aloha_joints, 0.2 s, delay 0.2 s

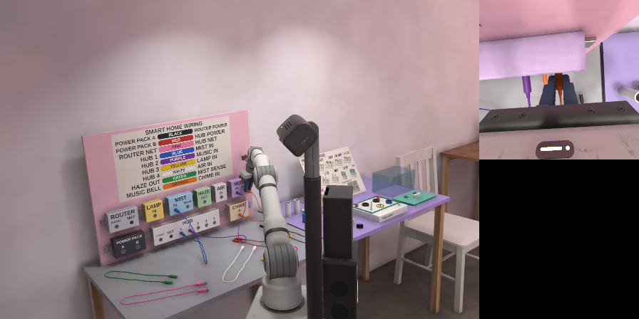R joints 70 52 41 12 67 -33, 366 -724 953, 30 -24 -92, -64 -77 0, 11. Torso joints 361. Base. Camera -231 1455 1691, 27 -93 -25, -96 -26 -6
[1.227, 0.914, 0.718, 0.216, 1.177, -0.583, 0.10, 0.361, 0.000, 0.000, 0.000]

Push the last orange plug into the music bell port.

[1.228, 0.921, 0.703, 0.215, 1.194, -0.580, 0.22, 0.361, 0.000, 0.000, 0.000]
